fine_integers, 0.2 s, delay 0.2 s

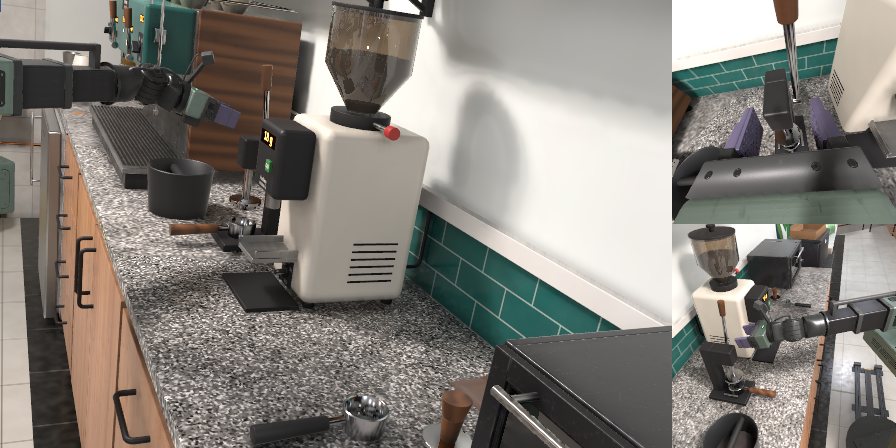R 131 713 310, 45 84 -29, 88 -47 1, 60. Base. Camera 1218 -371 583, -54 78 -30, 78 60 15
13052,71279,30977,-18271,-10988,-13552,5959,0,0,0

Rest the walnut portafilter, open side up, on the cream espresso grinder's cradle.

11367,71718,25621,-20948,-12646,-10714,5959,-5,7,3
